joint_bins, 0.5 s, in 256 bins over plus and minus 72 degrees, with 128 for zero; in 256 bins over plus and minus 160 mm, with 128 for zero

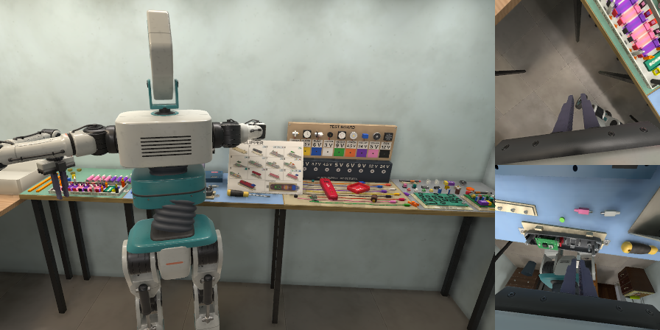R joints 77 40 -85 96 -64 99 -106, 329 -145 111, -59 17 -79, -28 -96 1, 7. L joints 94 114 -100 134 85 -87 65, 229 449 100, 0 0 -100, 71 -71 0, 18. Torso joints 383. Base. Camera -1123 -14 712, 91 -23 -35, -24 -97 2

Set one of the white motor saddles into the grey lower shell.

121 124 125 123 121 123 122 10 128 128 128 128 128 128 128 36 128 128 128 128
